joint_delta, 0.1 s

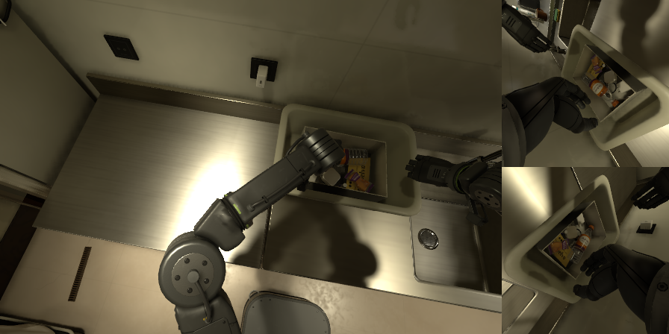R joints 112 32 -104 82 91 -64 -40, 636 -146 1092, 45 -47 -76, 25 88 -40, 26, tips 13 20 104, 18 59 105, 3 59 105, -10 60 102, -24 61 92. L joints 114 35 -108 82 104 -55 -51, 639 146 1092, 49 30 -82, -14 95 27, 27, tips 13 -20 105, 18 -59 105, 3 -59 105, -11 -59 102, -23 -61 92. Torso joints 699. Base. Camera 332 294 1666, 38 3 -92, 17 -98 5

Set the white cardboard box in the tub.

R509509502519504489510501t500500500i500500500m500499500r500500500l500500500 L509510502520500492512501t500500499i500500500m500500500r500501500l500500500
